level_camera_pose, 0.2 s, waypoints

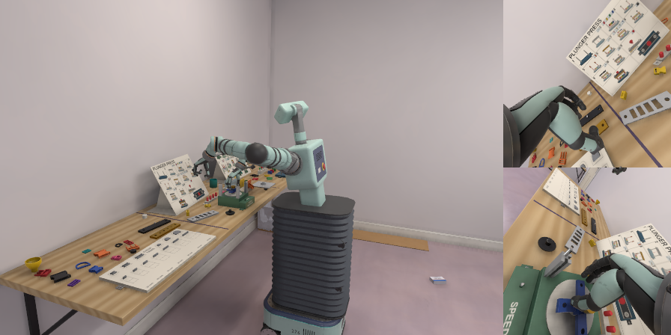R -102 575 1982, 1 100 0, -84 1 -54, 35, tips 13 15 105, 20 63 106, 6 63 105. L -249 436 1677, 0 100 0, 92 0 -39, 21, tips 14 -16 91, 14 -63 91, 6 -37 62. Base. Camera 687, 0 22 97, 100 -1 0
R474644746501600500416501446035t500500500i500500500m500500500 L438609669500600500592500461021t500500500i500500500m500500500 B500500500

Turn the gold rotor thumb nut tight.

R479644749501600500417501444035t499500500 L438609669500600500592500461022t500501499
